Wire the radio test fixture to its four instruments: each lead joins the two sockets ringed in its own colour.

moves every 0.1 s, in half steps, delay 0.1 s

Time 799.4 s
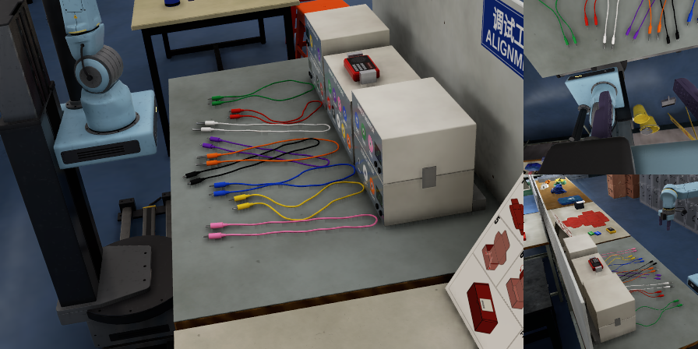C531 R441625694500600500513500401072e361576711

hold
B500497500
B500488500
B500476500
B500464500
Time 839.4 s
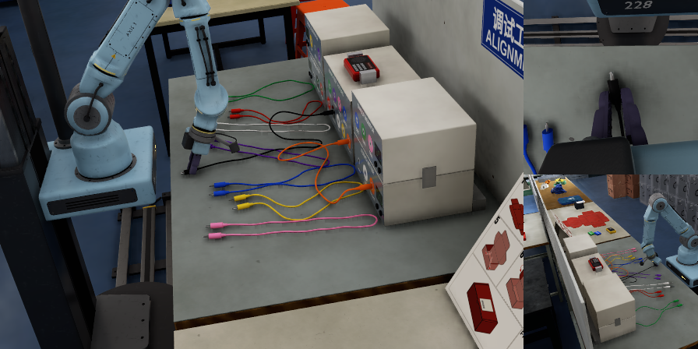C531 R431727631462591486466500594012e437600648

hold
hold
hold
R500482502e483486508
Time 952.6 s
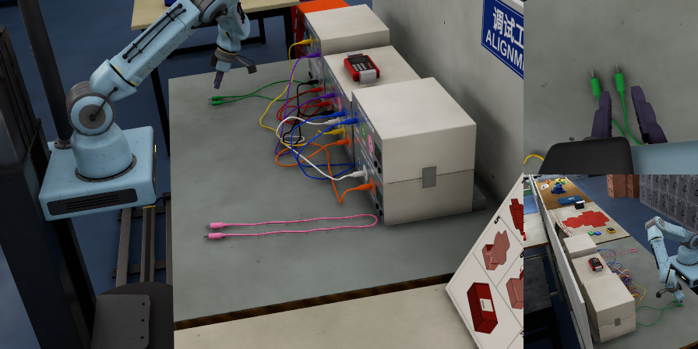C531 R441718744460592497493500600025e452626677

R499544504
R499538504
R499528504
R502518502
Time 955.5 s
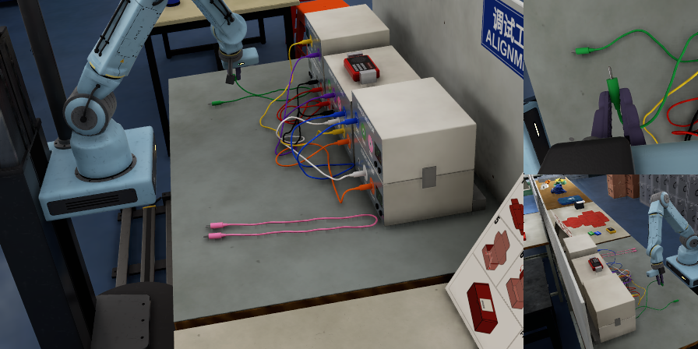C531 R461700717499591541600500503011e428593647

R552486440498584500500
R555488439500584500500
R552490442500580500500
R554492447498576502500
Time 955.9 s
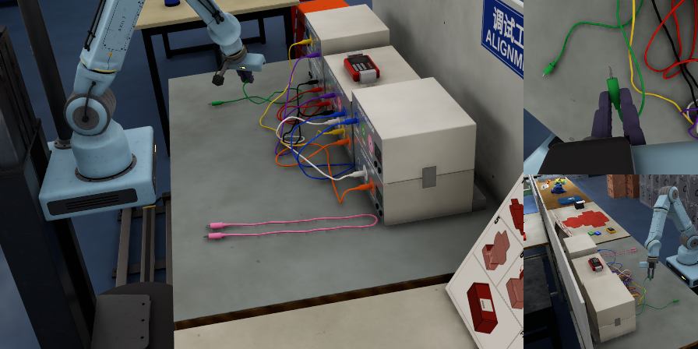C531 R472697703523591534582501442011e417587652

R559494449498572502500
R568496447498570500500e496504548
R582500444498568500500e516516543
R600506449500558502500e539530544
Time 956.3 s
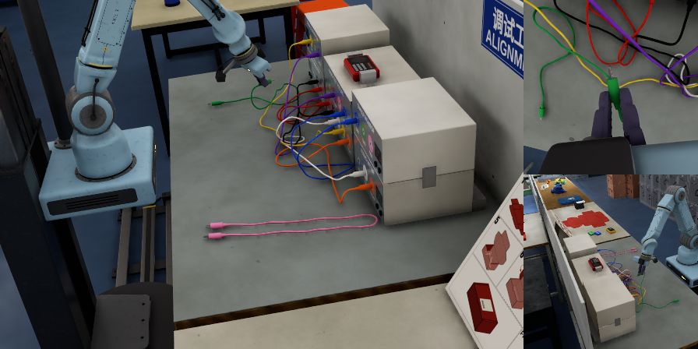C531 R486695691537591517539501408011e416588662

R610514460500544502500e557542538
R608518478498524500500e568548521
R590520494e563544509
R562516502e546534506
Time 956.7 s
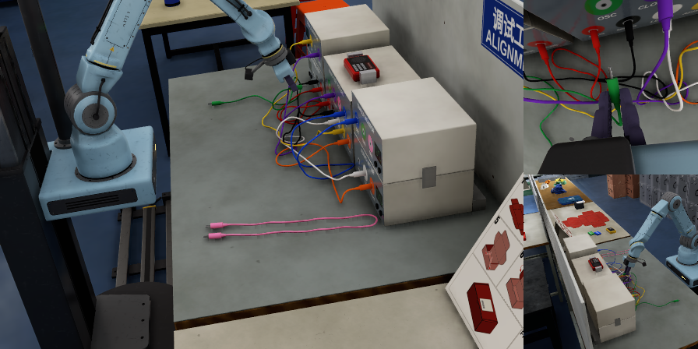C531 R509698684539592505513500401011e430598667

R538510505
R518506504
R504502501
hold
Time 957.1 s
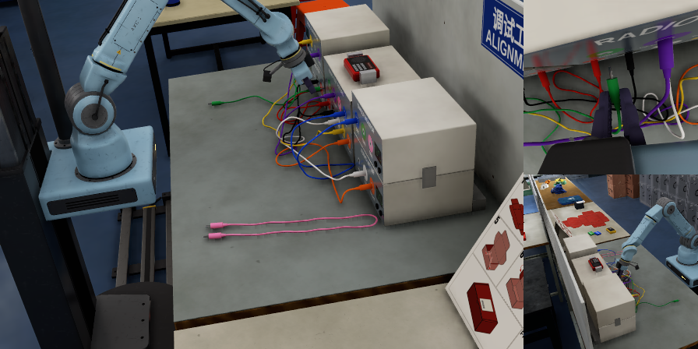C531 R516700684540592505513500401011e433601668

hold
R508498503
R518494504500502500500
R524496505
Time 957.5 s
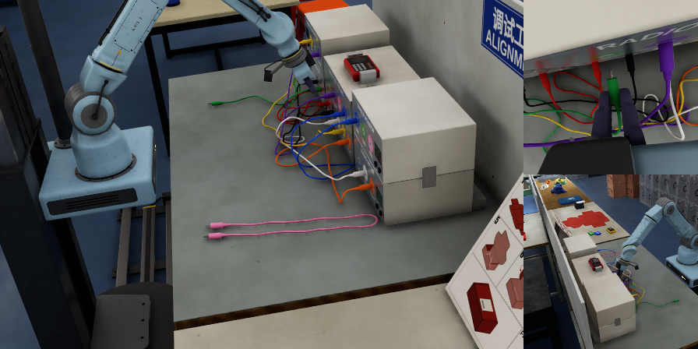C531 R517699685540592505513500401011e434601668

R522498505
R522500503
R524500503
R526500503
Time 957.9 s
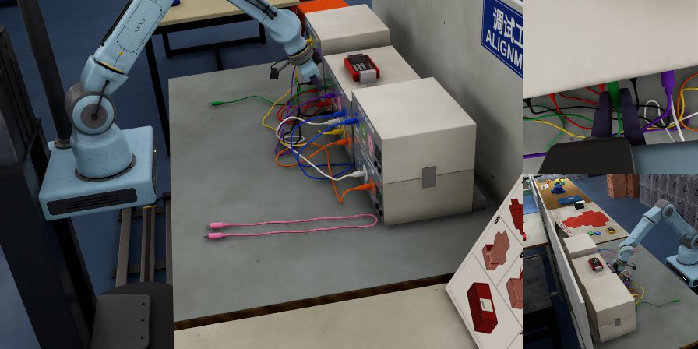C531 R522699685539592505512500401011e437604669

R524500501
R520500501501498496500
hold
hold
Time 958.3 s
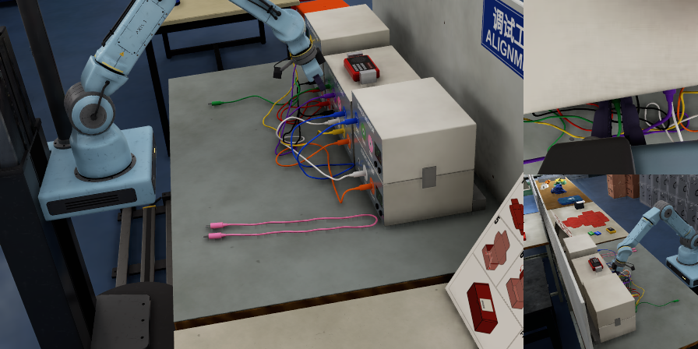C531 R523700686538592505512500401011e438605669

R508498501
R498498500
R496498499
hold
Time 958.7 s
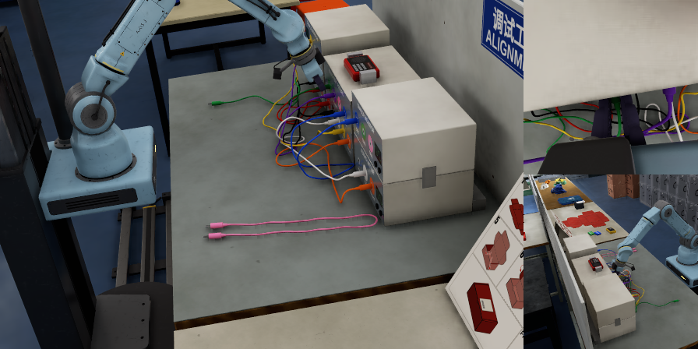C531 R523700685540592506513500401011e437604669

hold
R496498499500500500513
hold
hold
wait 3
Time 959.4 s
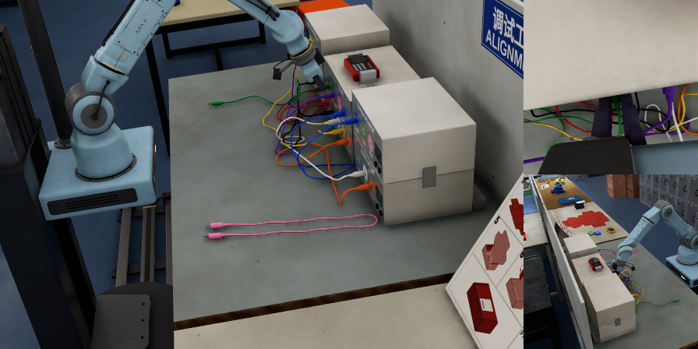C531 R522699686540591506513501401020e437604669

hold
hold
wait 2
R488488498
R472476500
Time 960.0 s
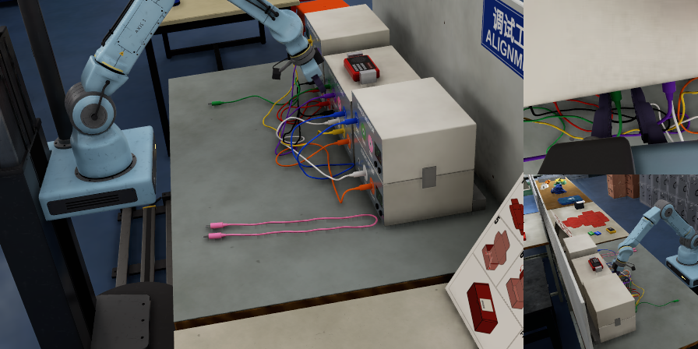C531 R521699685540592506513500401024e436603668

R445470507
R421474516
R400482527500494500500
R390492538500484500500
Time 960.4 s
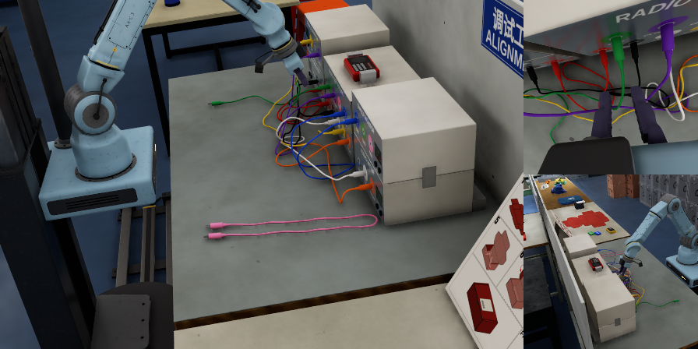C531 R505693689540591507515501401024e423594669

R389500548500462500500
R400506551500440500500
R421508546500432500500
R436508544500428500500
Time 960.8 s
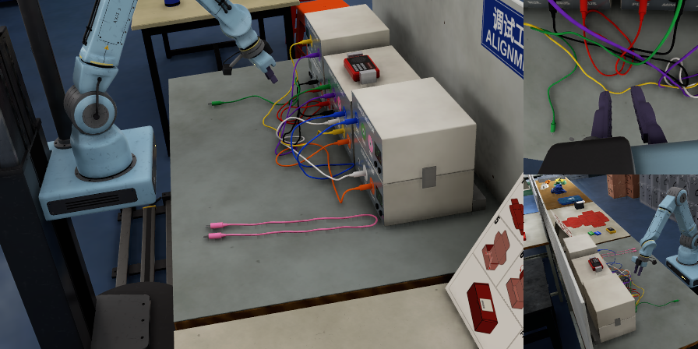C531 R483694699535591521550500414024e415588662

R444508539500428500500
R451510536500426500500
R453510538500424500500
R452512540502418500500
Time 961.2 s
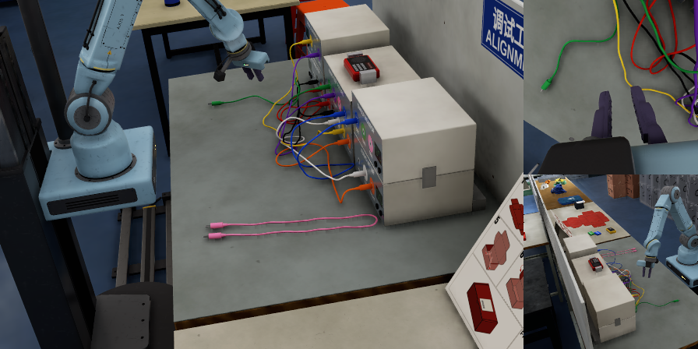C531 R472696707519591536588500453024e422589650

R452514542502414500500
R452514542502412500500
R452514544500412500500
R454516542500412502500
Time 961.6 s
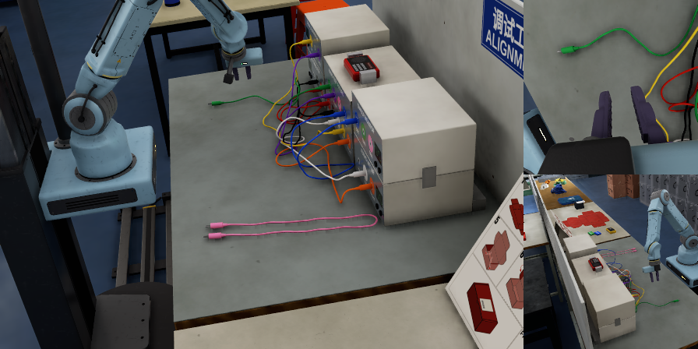C531 R460699717493591540598499518024e434598643

R454518542500412502500
R456522541502412500500
R460524539502414500500
R463526537500414500500
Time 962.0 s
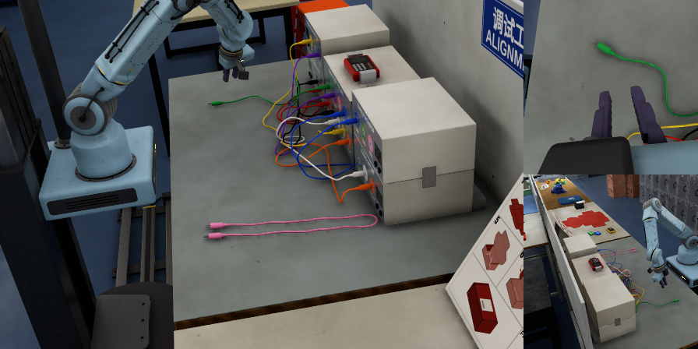C531 R451704726470591527566500575024e448610647

R465530536500414500500
R470534530500422500500
R475536523500436500500
R480536513500460500500
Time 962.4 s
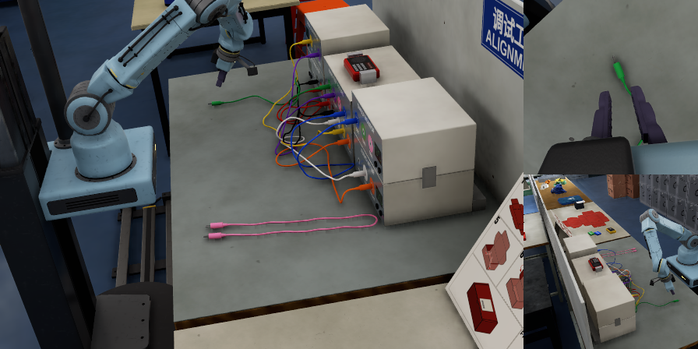C531 R444711733460591505513500599024e455622660

R487532508500480500500
R494518503
hold
hold
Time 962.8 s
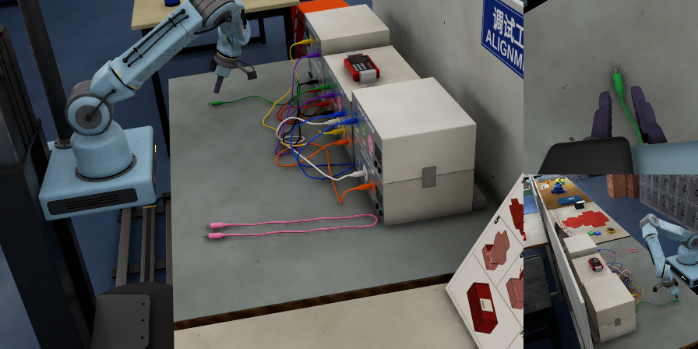C531 R442716734459591502504500600024e456625664

R500500500
R500506500
R498524500
R498540502
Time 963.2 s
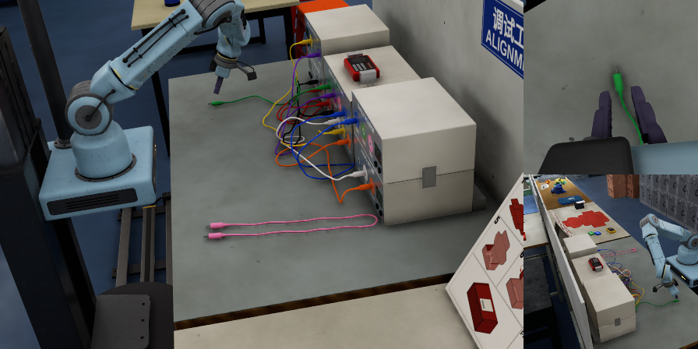C531 R442718734459591502504500600024e457626664

R499546504
R499540504
R500528502
R500518502502500500500
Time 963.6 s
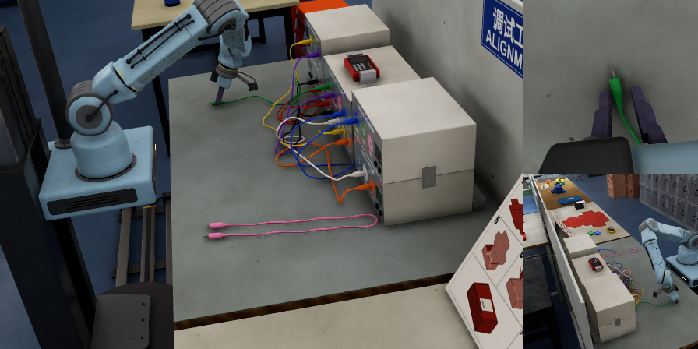C531 R441726734459591502504500600024e459631667

hold
R500502500
R500502500500500500476
hold
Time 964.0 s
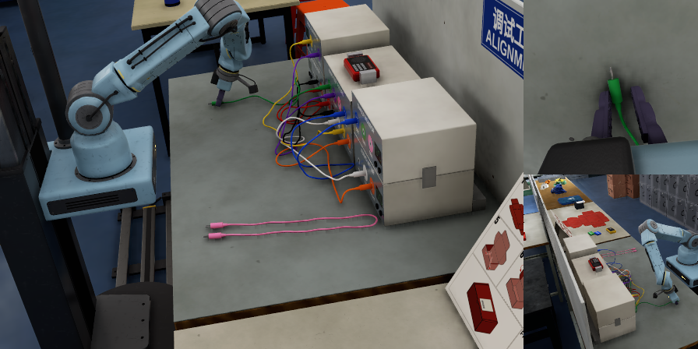C531 R441727734459591502504499600023e459632667

hold
hold
hold
hold
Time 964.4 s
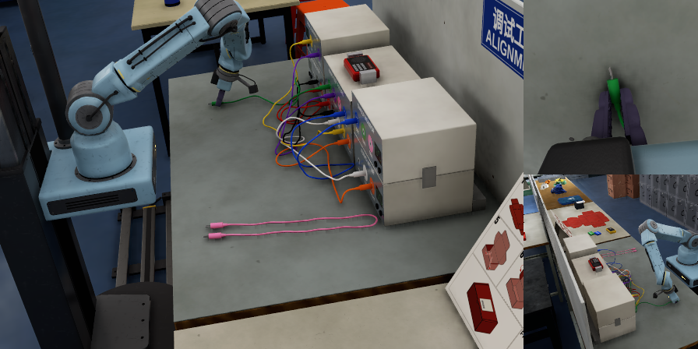C531 R441727734459591502504499600012e459632667

hold
hold
R500482498
R503460492500504500500
R510442473500522500500
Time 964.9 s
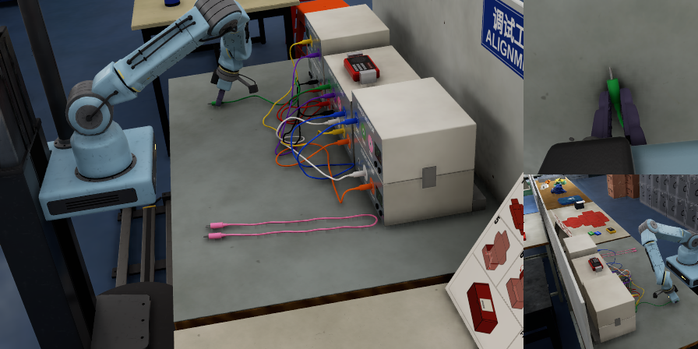C531 R441724734459591502504499600012e458629665

R516436454500540500500
R524436429500554500500
R528446413498562502500
R531454401498568502500
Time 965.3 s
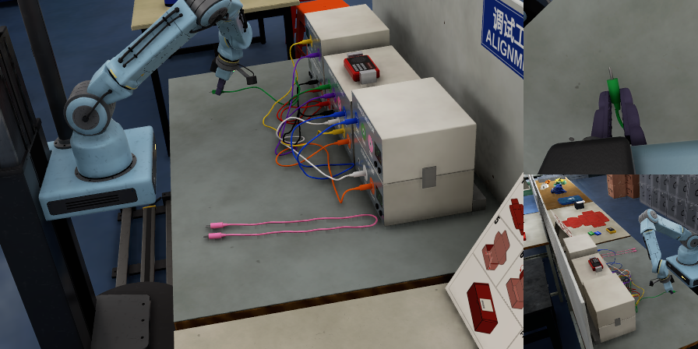C531 R446711722462591516537499593012e451615645

R533462402500566500500
R536466398500568500500
R536472400500566502500
R538474400500566502500
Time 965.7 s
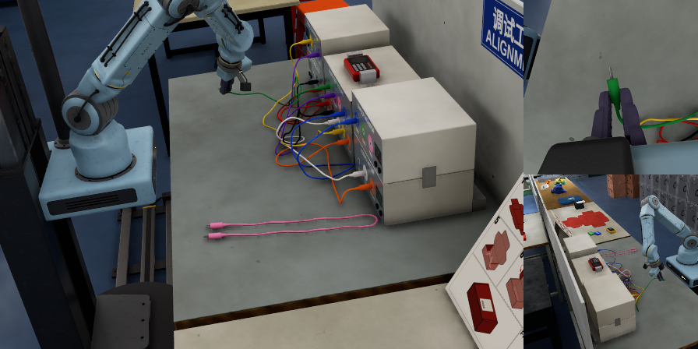C531 R454702700475591532578500562012e437602624

R540474398498566500500
R542476397498566500500
R542476395500566500500
R544478395500566500500
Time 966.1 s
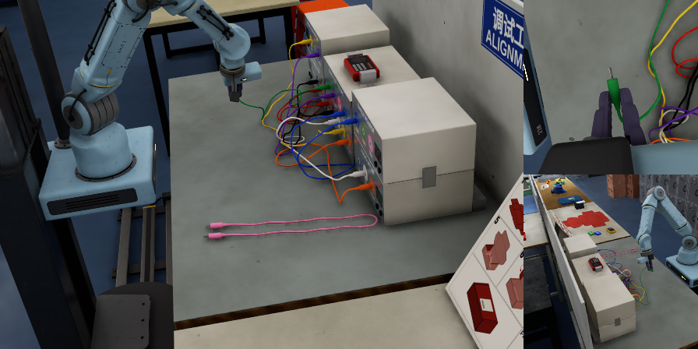C531 R462697677493591541599500516012e421594612

R544480395498568500500
R547480393498568500500
R548482396500566500500
R550482396500564500500
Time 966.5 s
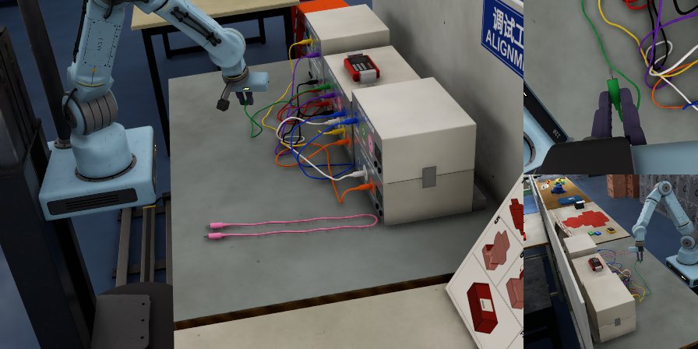C531 R473692653514591538594500466012e409590608

R553482394500566500500
R552484396498566500500
R557486395498566502500
R561486393500562500500
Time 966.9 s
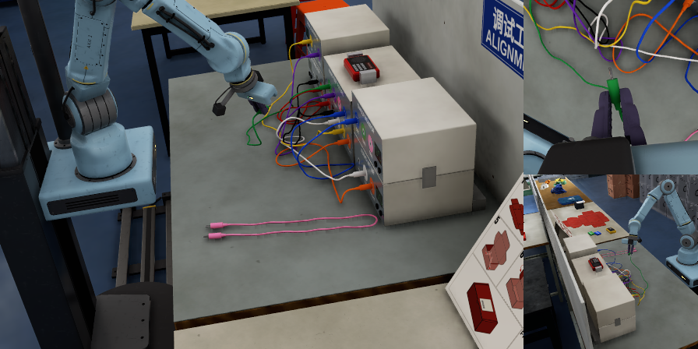C531 R484688630531591527565501424012e407588610

R565488394500558500500
R571490394498552500500
R578492401498544500500
R589498409500534500500
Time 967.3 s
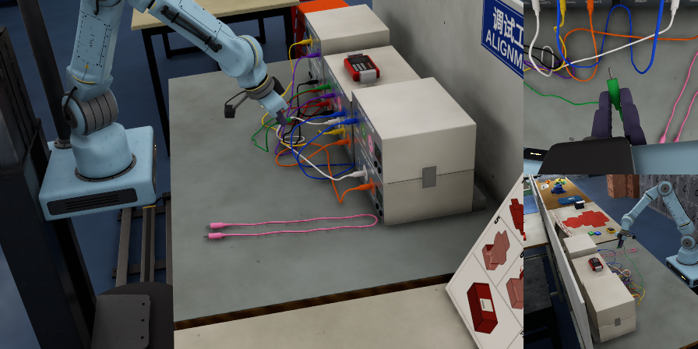C531 R498686606539591512528501404012e414592609

R597504420500524500500
R598512447498512500500
R593514472498504500500
R573516494
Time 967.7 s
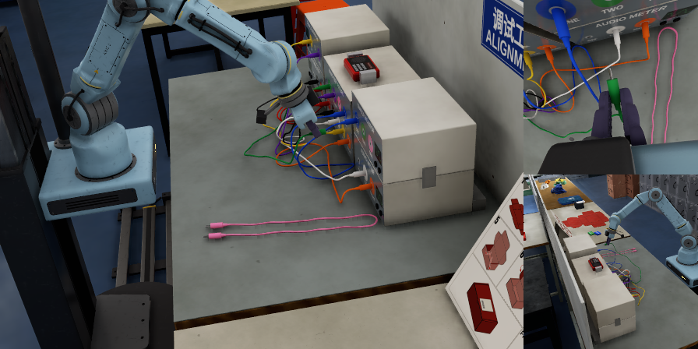C531 R519687591540592506513501401012e430603605

R548514502
R524508505
hold
hold
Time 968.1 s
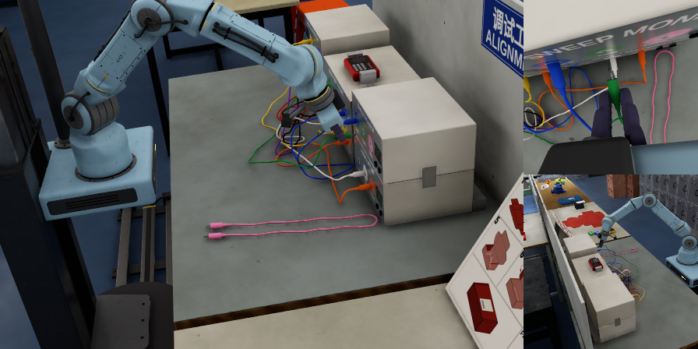C531 R528690591540592505513500401012e435608605

hold
R512496504
R522492505
R524494505
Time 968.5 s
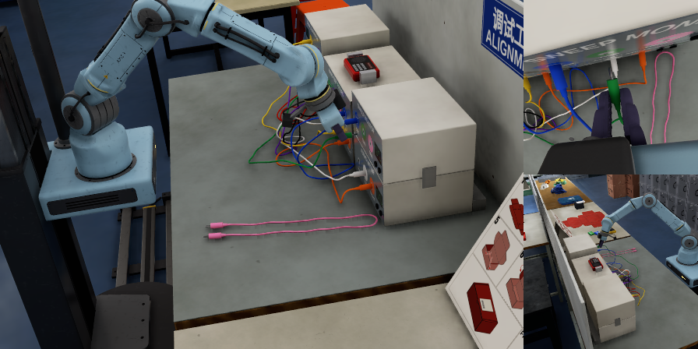C531 R530689591540592506513500401012e437609606

R520498503
R522500503
R526500503
R528500504
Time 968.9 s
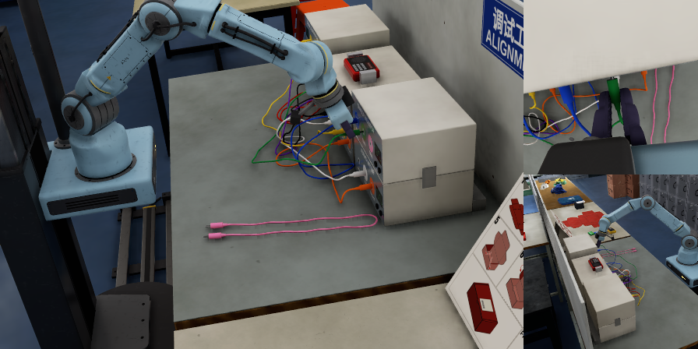C531 R534688592539592506513500401012e440612607

R526500503
R520500503
hold
hold
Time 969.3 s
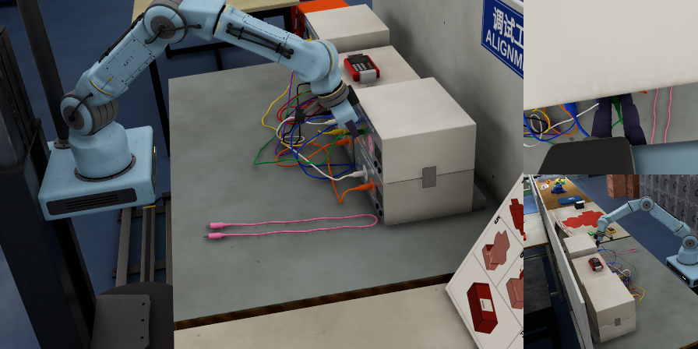C531 R535688592538592506513501401012e441613607

R508500501
R500500500
R498500500
R498498502
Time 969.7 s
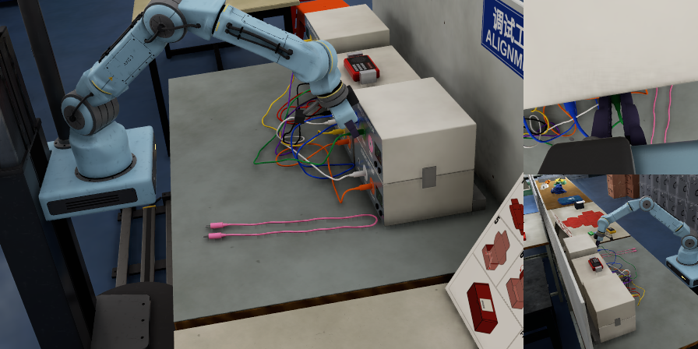C531 R535689592540592505513500401012e440612607

hold
hold
R496498501500500500512
hold
hold
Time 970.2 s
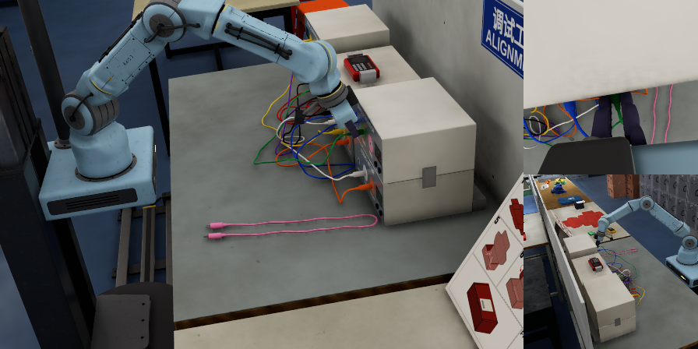C531 R535688592540592505513500401018e440612607

hold
hold
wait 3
R490488499
R474476495
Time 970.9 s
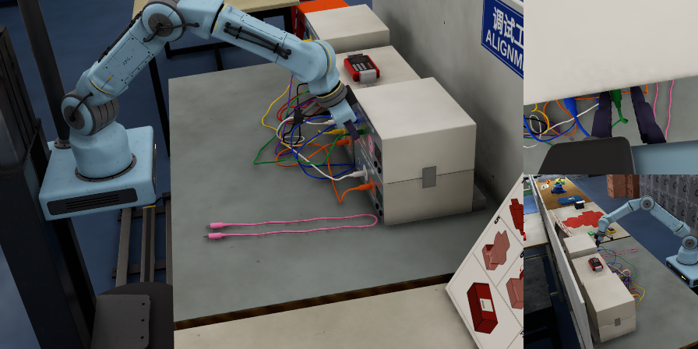C531 R535688592540592505513500401024e439611607

R449472489
R426476482
R403486471500508500500
R392498461500518500500
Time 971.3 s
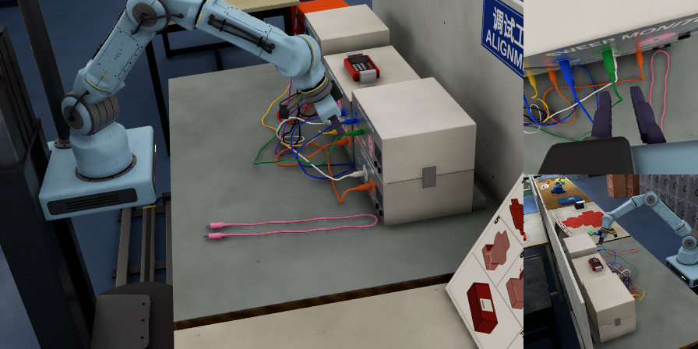C531 R522683589540591505512500401024e427600606

R393510457500540500500
R405516457500564500500
R420516461500578502500
R434516463502584502500
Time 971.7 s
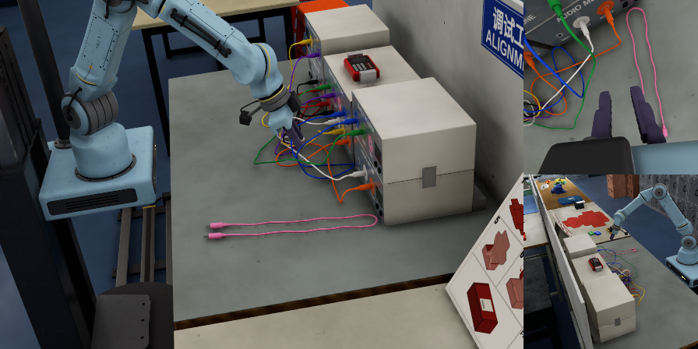C531 R499685580540591490476500403024e417591614

R446518467500584500500
R448518469500586502500
R451516471500584502500
R452520469500586502500
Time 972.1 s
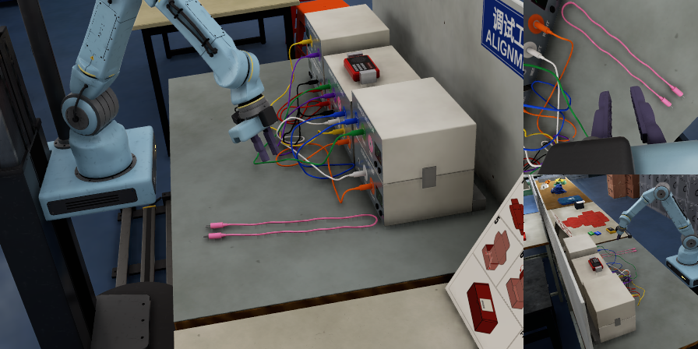C531 R487688573526592469423501437024e423591628

R452522469500588502500
R453522472498586502500
R453524474500588502500
R453526474500588502500
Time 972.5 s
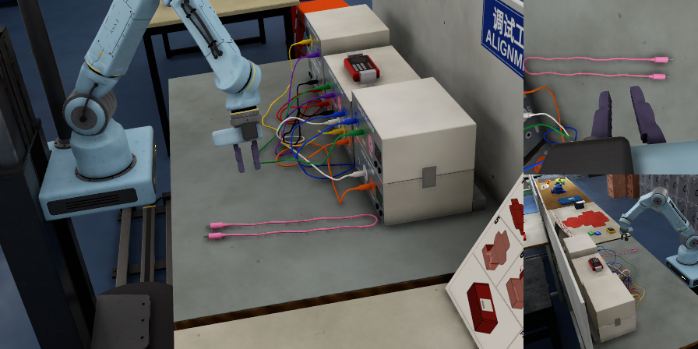C531 R476693566502592460400501497024e434598637

R453528472500588502500
R455528476500586502500
R457530476500584502500
R459532478502584502500e544554470
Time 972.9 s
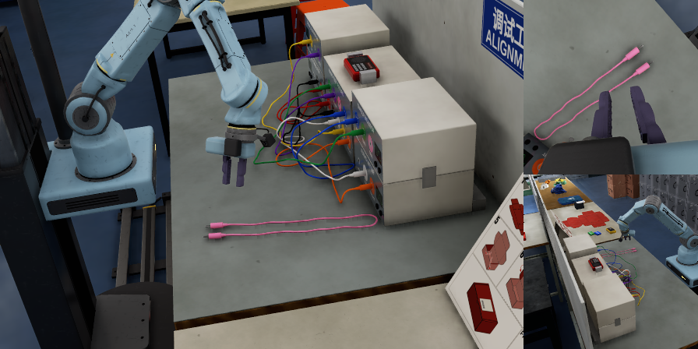C531 R465699561476591467420500560024e447609637

R462536479502586502500e540554459
R466538481500584500500
R470540486500578500500
R475538491500566500500
